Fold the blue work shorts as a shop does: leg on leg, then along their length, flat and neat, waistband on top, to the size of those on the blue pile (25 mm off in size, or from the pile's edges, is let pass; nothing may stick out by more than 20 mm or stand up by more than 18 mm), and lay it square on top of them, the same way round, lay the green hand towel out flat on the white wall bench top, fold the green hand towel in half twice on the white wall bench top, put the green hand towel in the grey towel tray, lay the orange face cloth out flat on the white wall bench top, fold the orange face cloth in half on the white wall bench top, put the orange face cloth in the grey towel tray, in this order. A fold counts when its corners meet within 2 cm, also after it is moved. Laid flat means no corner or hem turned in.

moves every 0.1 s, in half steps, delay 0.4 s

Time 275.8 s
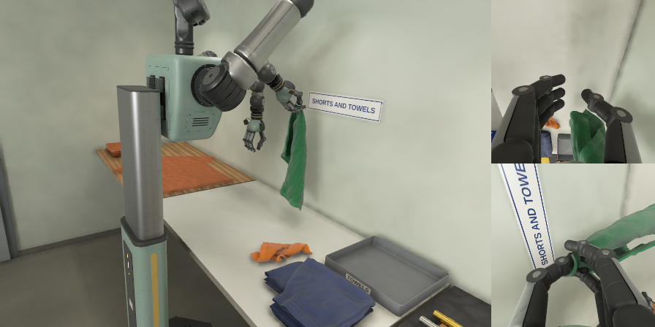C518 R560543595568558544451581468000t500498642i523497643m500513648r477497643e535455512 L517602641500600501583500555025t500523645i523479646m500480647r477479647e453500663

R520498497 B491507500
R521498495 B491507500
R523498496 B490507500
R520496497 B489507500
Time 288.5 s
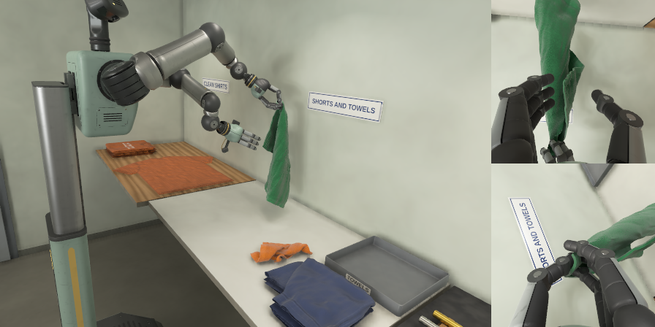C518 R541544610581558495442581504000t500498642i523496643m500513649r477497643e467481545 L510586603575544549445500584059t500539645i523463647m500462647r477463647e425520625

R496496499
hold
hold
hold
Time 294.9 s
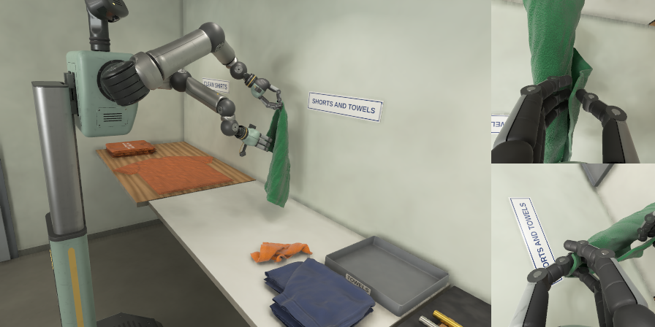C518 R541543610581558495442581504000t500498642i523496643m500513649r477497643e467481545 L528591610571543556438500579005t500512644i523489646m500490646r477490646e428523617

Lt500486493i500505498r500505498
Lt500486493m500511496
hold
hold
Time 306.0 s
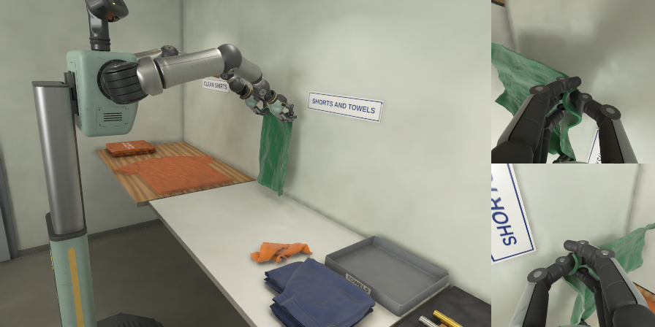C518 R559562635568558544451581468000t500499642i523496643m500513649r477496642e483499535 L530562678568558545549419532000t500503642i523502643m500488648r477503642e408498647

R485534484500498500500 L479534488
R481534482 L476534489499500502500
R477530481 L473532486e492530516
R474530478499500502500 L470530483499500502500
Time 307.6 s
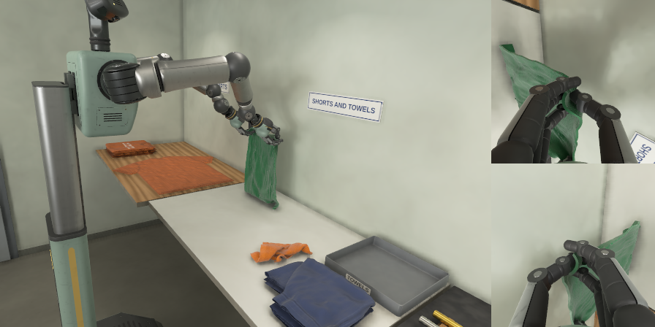C518 R542588621566561544449579467000t500499642i523496643m500513649r477496642e490505523 L511588668566561544551421534000t500503642i523502643m500487648r477503642e399506657

R471508479 L473508482499500502500
R476504483 L476506485
R479504486499500502500 L479504486
R484502490 L485502488499500502500
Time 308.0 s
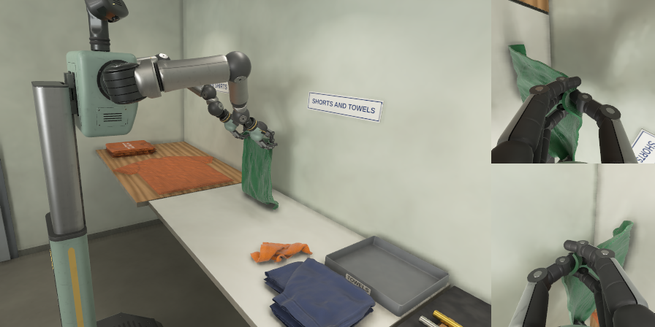C518 R535592617565562543448578466000t500499642i523496643m500513649r477496642e491504521 L504592663565563543552422535000t500503642i523502643m500487648r477503642e396506659

R490502492 L488502491
R494500494 L491500495
R495500496 L495498496
hold
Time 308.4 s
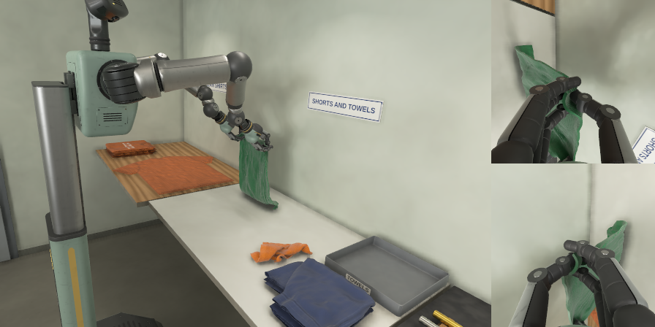C518 R530593613564563543447577465000t500499642i523496643m500513649r477496642e492504519 L499593660565563543553422535000t500503642i523502643m500487648r477503642e395506661

R496498499
hold
hold
hold
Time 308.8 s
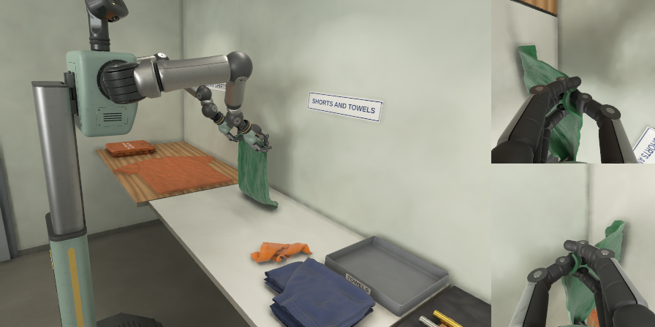C518 R529594612564563543447577465000t500499642i523496643m500513649r477496642e492504518 L497594659564564542553423535000t500503642i523502643m500487648r477503642e394506661

hold
hold
hold
R494496498 L494498498
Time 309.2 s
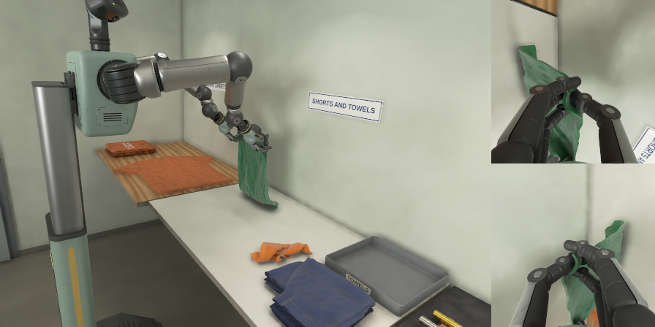C518 R528594612564564543447577465000t500499642i523496643m500513649r477496642e492504518 L497594659564564542553423535000t500503642i523502643m500487648r477503642e394506661

R487496500 L487498500
R477496500 L477496500
R468496501 L468494501
R461494503498500499500 L461494503
R457494501497500501500 L456494503499500502500
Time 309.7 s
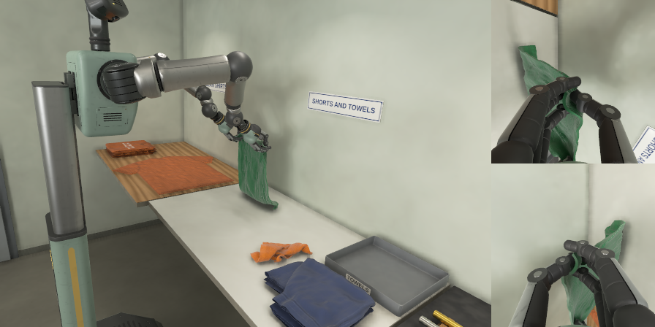C518 R528594612564564543447577465000t500499642i523496643m500513649r477496642e492504518 L497594659564564542554423535000t500503642i523502643m500487648r477503642e394506661

R455494501 L454494503
R455494501 L457494501
R455494501e489496526 L455496501499500502500
R457494501499502502500 L457496501
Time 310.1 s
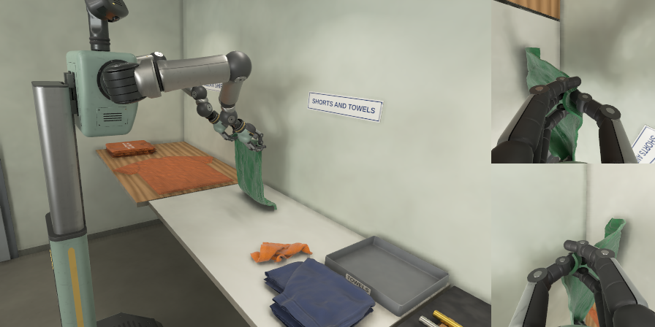C518 R521593613564564542447577464000t500499642i523496643m500513649r477496642e491504520 L490593660564564542554423535000t500503642i523502643m500487648r477503642e390505664

R457494501 L456494503e458516521
R455494501497500501500 L457494501
R459494502 L460496500497500501500
R466496500 L468494501
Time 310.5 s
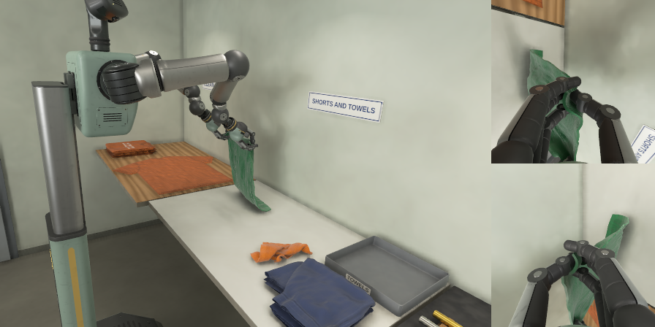C518 R511592613564565542446576464000t500499642i523496643m500513649r477496642e489503524 L480593661563565542555424535000t500503642i523502643m500487648r477503642e382504668

R477498498 L477494500
R487498495 L486496497
hold
R499498497
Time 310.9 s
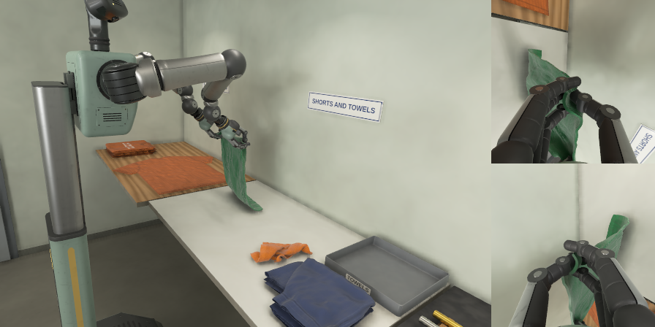C518 R502591615563566541445575463000t500499642i523496643m500513649r477496642e487503529 L472592662563566541555425536000t500503642i523502643m500487648r477503642e373505672

hold
L497498497
L497498497
hold
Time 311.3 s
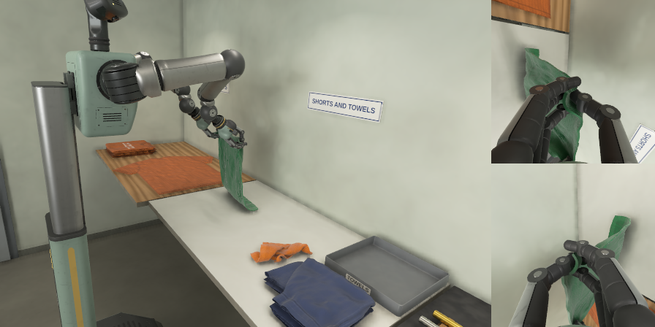C518 R500591614563566541445575463000t500499642i523496643m500513649r477496642e486503531 L469591662563566541555425536000t500503642i523502643m500487648r477503642e370505673

hold
hold
hold
hold
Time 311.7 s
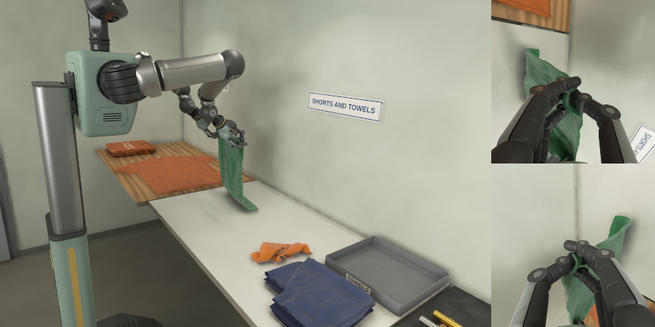C518 R500591615563566541445575463000t500499642i523496643m500513649r477496642e486503531 L469591662563566541555425536000t500503642i523502643m500487648r477503642e370505673

hold
hold
hold
hold
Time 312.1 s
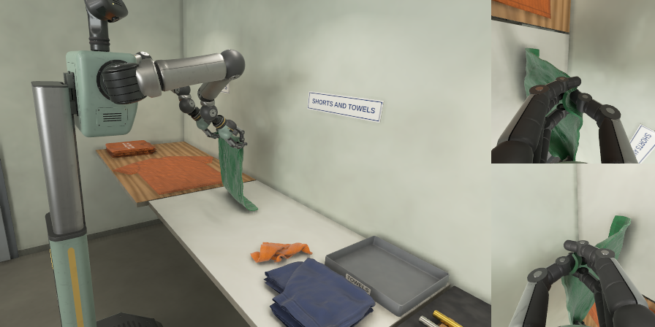C518 R500591615563566541445575463000t500499642i523496643m500513649r477496642e486503531 L469591662563566541555425536000t500503642i523502643m500487648r477503642e370505673

hold
hold
hold
hold
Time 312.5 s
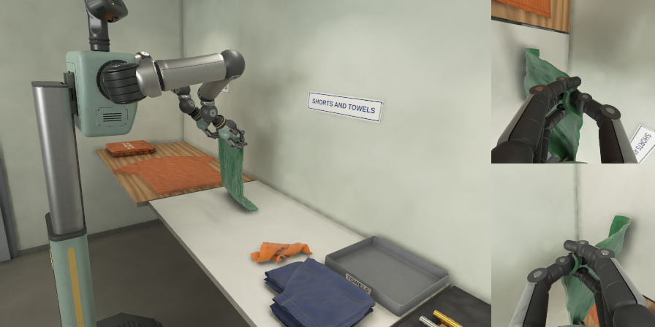C518 R500591615563566541445575463000t500499642i523496643m500513649r477496642e486503531 L469591662563566541555425536000t500503642i523502643m500487648r477503642e370505673

R499494497 L501494498
R501492496 L501492498
R503488497 L503488497
R505482498 L507482498503500499500
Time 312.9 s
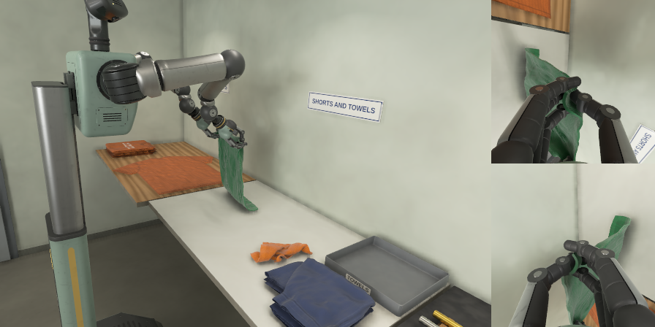C518 R500591615563566541445575463000t500499642i523496643m500513649r477496642e486503531 L469591662563566541555425536000t500503642i523502643m500487648r477503642e370505673

R511476500503500499500 L511474500
R515472499 L513470500501500498500
R517468500503502499500 L516466502501500498500
R521464501503500497500 L518464502503500497500
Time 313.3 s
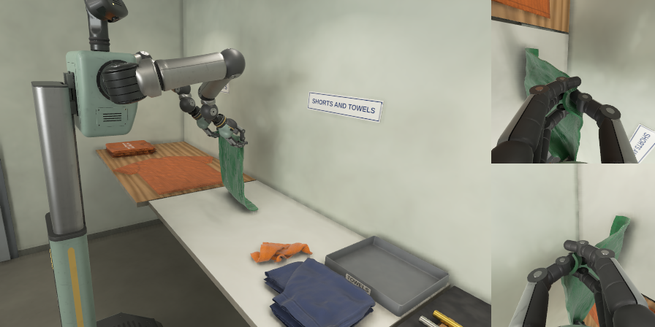C518 R501590615563566541445575463000t500499642i523496643m500513649r477496642e486502531 L470590662563566541555425536000t500503642i523502643m500487648r477503642e370505673

R525460501 L525460503503500497500
R532460499503500497500 L528460504503500497500e519482490
R536462500503502497500 L533462503503500497500e521482489
R536468500503500497500 L535466502504500495500e520490490
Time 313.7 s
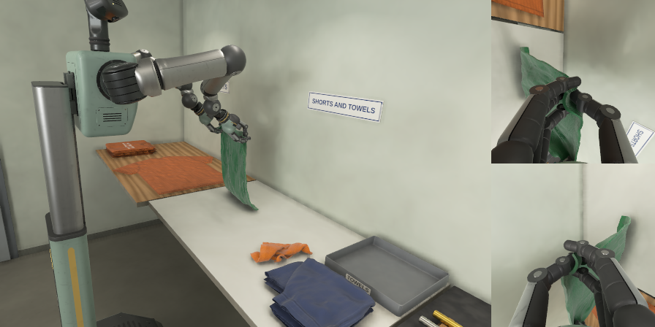C518 R505583616564564542446577465000t500499642i523496643m500513649r477496642e487499527 L474583663564564542554423535000t500503642i523502643m500487648r477503642e371502672

R540470500504500495500 L539466504502500494500e523492489
R542470500502500494500 L542468502502500494500
R545470499502500494500 L544470503504500495500
R547472498504500495500e504492482 L545472504504500495500
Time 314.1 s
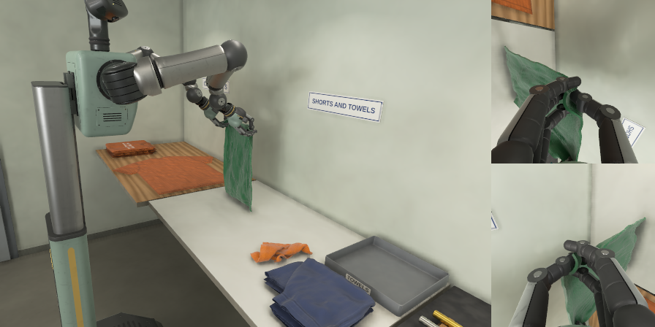C518 R512575616566562543448578466000t500499642i523496643m500513649r477496642e487496524 L480576664566562543552421533000t500503642i523502643m500487648r477503642e373498670

R551476499504500495500 L549474505504500495500
R551478499504500495500 L547478504504500495500
R551484501504500495500 L549484505504500495500
R550490503504500495500 L549490507504500495500
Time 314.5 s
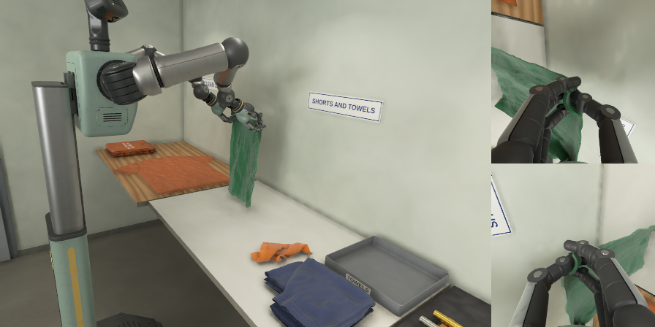C518 R523569617568558544451581468000t500499642i523496643m500513649r477496642e489493519 L491569666568558545548418532000t500503642i523502643m500487648r477503642e380496667

R549496505 L546494508504500495500
R549496507503500497500 L545496510
R549498507504500495500 L546498513501500496500
R550500508 L549498511502500494500e538512478
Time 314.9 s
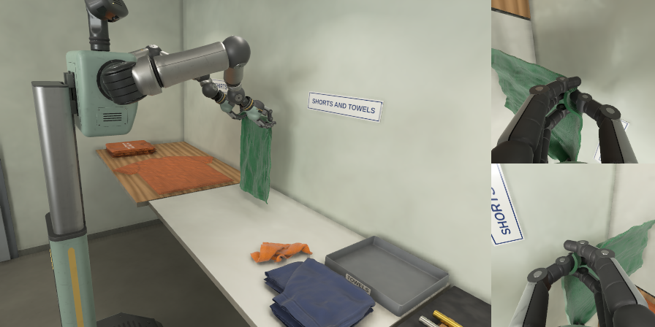C518 R535565618570555546454584470000t500499642i523496643m500513649r477496642e490494516 L503565668570555546546416529000t500503642i523502643m500487648r477502642e387497663

R550500508501500496500 L549498511504500495500e537512475
R552496510503500497500 L548498513503500497500e539516474
R550498509503500497500 L546498513501500496500e541520474
R550500509501500496500 L548498513501500496500
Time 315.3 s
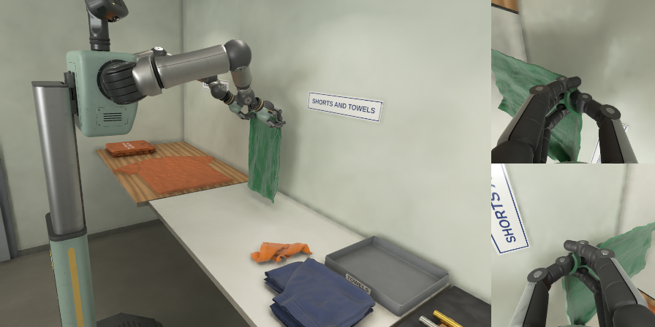C518 R547566620571552547456585472000t500499642i523496643m500513649r477496642e490497516 L514565670572552547543414528000t500503642i523502643m500487648r477502643e394499660

R549500511501500496500 L548498515503500497500
R548500513503500497500 L545500516504500495500
R545502512503500497500e493524531 L541500515
R539500510503500497500 L536500513501500496500
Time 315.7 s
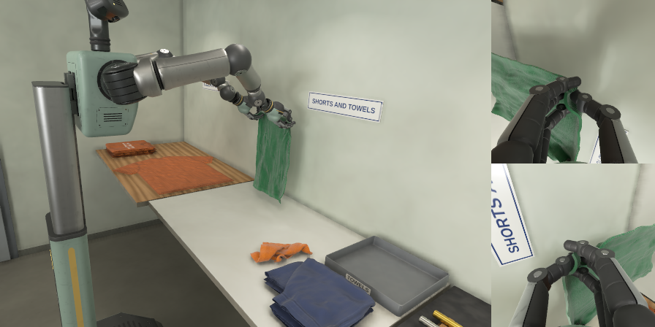C518 R557566623573550547458587473000t500499642i523496643m500513649r477496642e490499518 L524565673573550547542413527000t500503642i523502643m500487648r477502643e400501656

R533500510503500497500 L532498512
R525500507 L524500511
R519498505501500498500 L518498509503500499500
R516500504501500498500 L512498507
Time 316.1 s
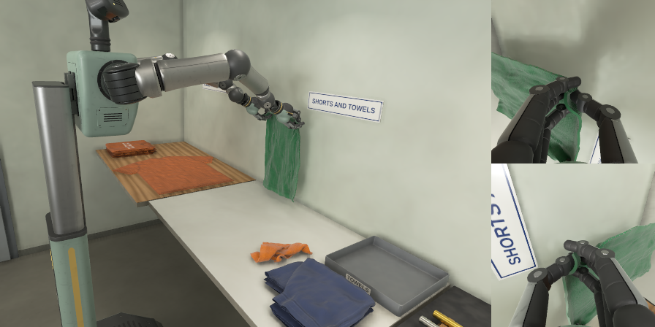C518 R568566626574548548460588474000t500499642i523496643m500513649r477496642e490503523 L535566676574547548540412525000t500503642i523502643m500487648r477502643e408506650

R510500502 L507500505501500498500
R504498499 L503498503
hold
hold
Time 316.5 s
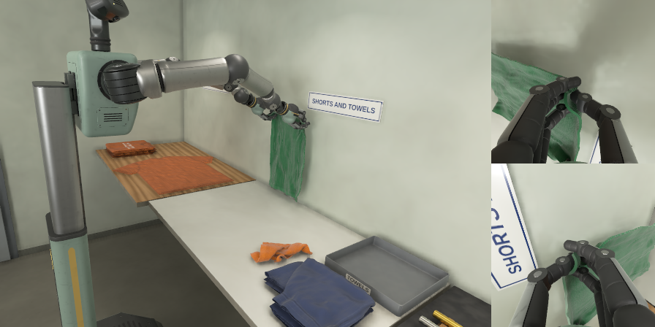C518 R575567628574546549461589475000t500499642i523496643m500513649r477496642e489506527 L541566678574546549539411524000t500503642i523502643m500487648r477502643e413510644

hold
hold
L496498499
hold
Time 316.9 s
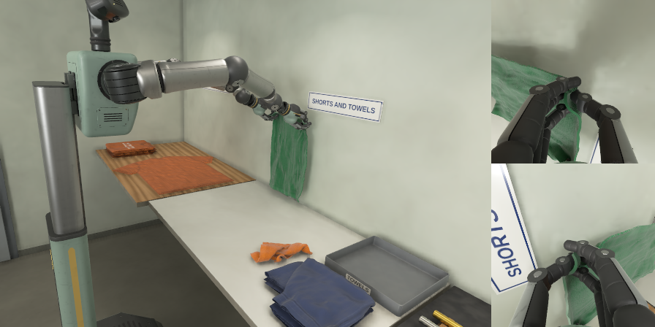C518 R576567628574546549462589475000t500499642i523496643m500513649r477496642e488508528 L543566679575545548538411524000t500503642i523502643m500487648r477502643e414511643

hold
hold
hold
hold
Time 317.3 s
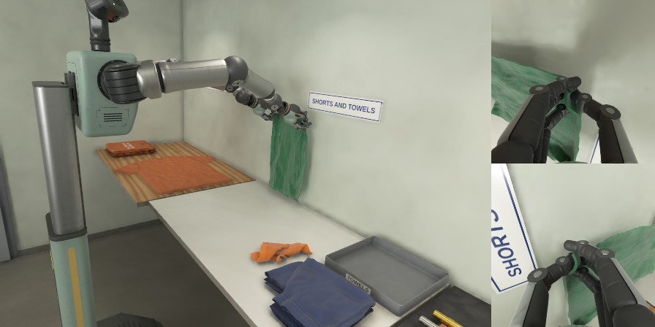C518 R576567628574546549462589475000t500499642i523496643m500513649r477496642e488508528 L543566679575545549538411524000t500503642i523502643m500487648r477502643e414511643

hold
hold
hold
hold
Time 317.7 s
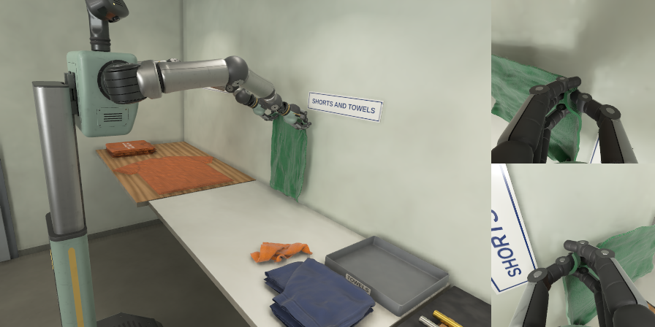C518 R576567628574546549461589475000t500499642i523496643m500513649r477496642e488508528 L543566679575545549538411524000t500503642i523502643m500487648r477502643e414511643

hold
hold
hold
hold
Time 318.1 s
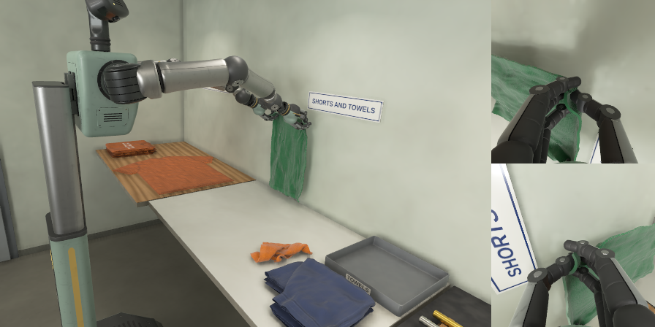C518 R576567628574546549461589475000t500499642i523496643m500513649r477496642e488508528 L543566679575545549538411524000t500503642i523502643m500487648r477502643e414511643

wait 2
R497500497 L494500500
R495502496 L492502497
R493506495 L492506497
R491512495 L491510497
R489516494 L489516496
R488520491 L488522493499498502500
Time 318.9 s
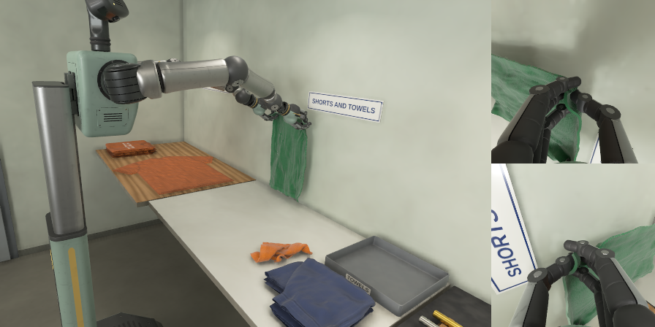C518 R576567628574546549461589475000t500499642i523496643m500513649r477496642e488508528 L543567679575545549538411524000t500503642i523502643m500487648r477502643e414511643

R486522491500500500500e505524498 L484524492
R483524489499500502500e508528496 L482524491497500501500
R478522490499500502500 L478524490497500501500
R472522488499500502500 L472524488
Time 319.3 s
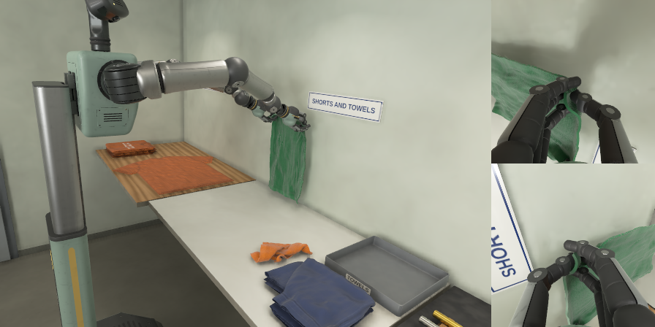C518 R575570628574546549461589475000t500499642i523496643m500513649r477496642e489509528 L542569679575545549538411524000t500503642i523502643m500487648r477502643e414512644

R467518486497500503500 L466520488497500503500
R462518486497500503500 L464518487
R462514486499500504500 L462514488499500504500
R461516486499500504500 L458516487498500506500e487492512
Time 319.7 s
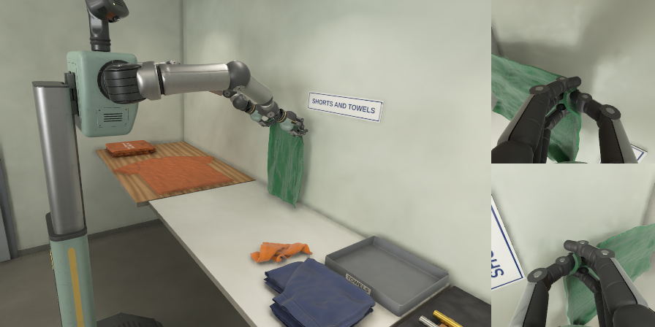C518 R571576626574547548460588475000t500499642i523496643m500513649r477496642e491512524 L538576676574547548540412526000t500503642i523502643m500487648r477502643e411514647

R458514487497500503500 L458512487497500503500
R458514487497500503500 L458514487497500503500
R459510489498500506500 L457512489497500503500
R459510489 L458510491496500505500
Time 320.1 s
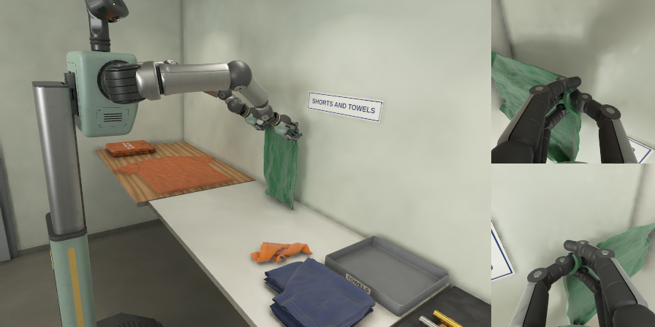C518 R564580623573550548458587473000t500499642i523496643m500513649r477496642e492511521 L531580674573550548542413527000t500503642i523502643m500487648r477502643e408513650

R459508489497500503500 L458508491
R459508489497500503500 L457508489499500504500
R457508489497500503500 L455508490499500504500
R457508489499500504500e499496504 L457508491497500503500
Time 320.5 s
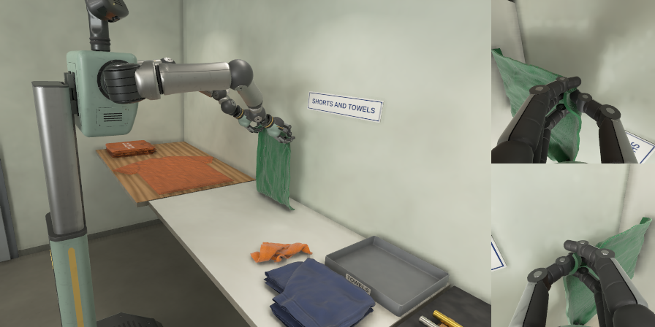C518 R556583621571553547456585471000t500499642i523496643m500513649r477496642e493510519 L523583672571552547544415529000t500503642i523502643m500487648r477502643e403511655

R457508489498500506500e500498506 L459508489496498505500
R461508486 L460508488
R463510485497500503500 L461510484499500504500
R464512483497500503500 L462512482496500505500
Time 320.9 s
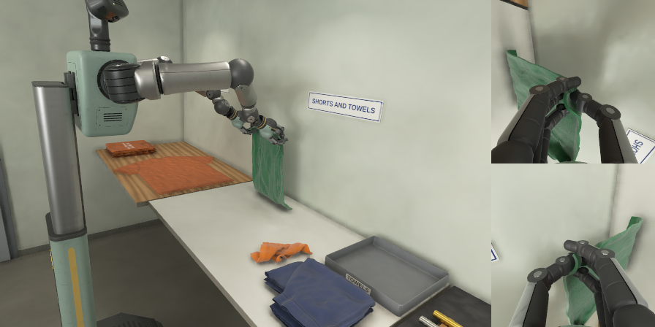C518 R547586619570555546454583470000t500499642i523496643m500513649r477496642e493510517 L514586670570555546546417530000t500503642i523502643m500487648r477502643e398509659

R462510482497502503500 L464510483e487498506
R462512482498502506500 L462512482497500503500e492498505
R464512483498500506500 L462512482498500506500
R466510481 L466512483499500504500
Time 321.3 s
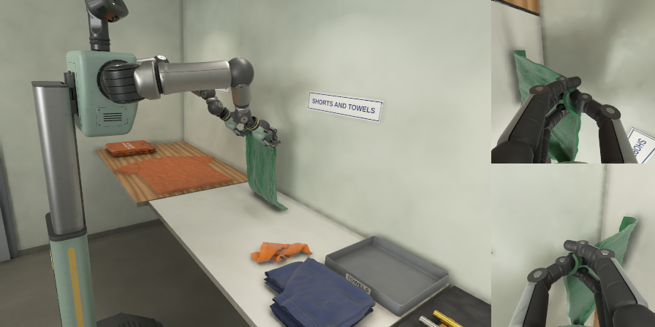C518 R537588616568558545451581468000t500499642i523496643m500513649r477496642e493509516 L504588667568559545549419532000t500503642i523502643m500487648r477502643e392509663

R468510482497500503500 L469510485497500503500
R471510485 L469510485
R477508487499500502500 L475508487499500502500
R479508486499500502500 L479508486499500504500
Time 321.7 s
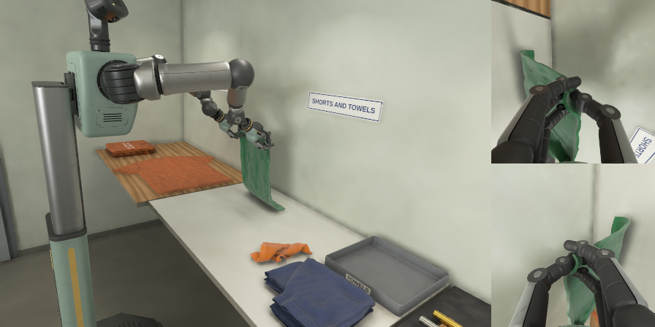C518 R530591613566561543449579467000t500499642i523496643m500513649r477496642e494510515 L497591664566561544551421534000t500503642i523502643m500487648r477502643e390508664

R485506488499500502500 L485506488
R486504491499500502500e499498504 L486504491
R491500495 L489502494
R493498495
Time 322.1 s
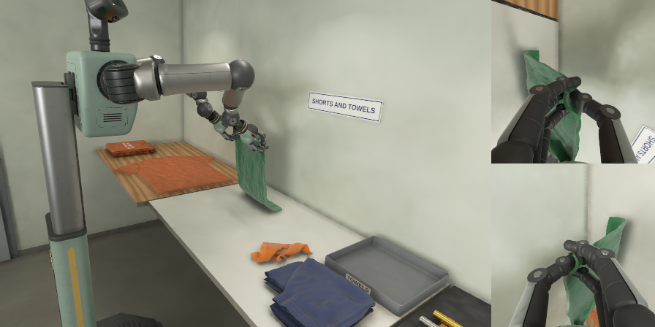C518 R524594610565563543447578466000t500499642i523496643m500513649r477496642e494511514 L491594661565563543553423535000t500503642i523502643m500487648r477502643e387509666

R495500496
L497498497
hold
hold
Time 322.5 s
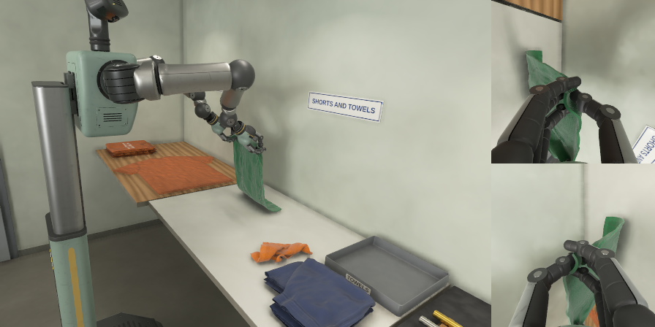C518 R522595609564564542446577465000t500499642i523496643m500513649r477496642e494511514 L489595659564564542553423535000t500503642i523502643m500487648r477502643e387509666

hold
hold
hold
hold
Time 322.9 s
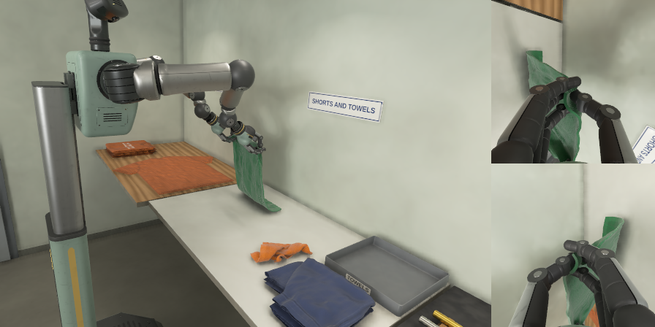C518 R522595609564564542446577465000t500499642i523496643m500513649r477496642e494511514 L488595659564564542553423535000t500503642i523502643m500487648r477502643e387509666

hold
hold
hold
R497500497 L496500499
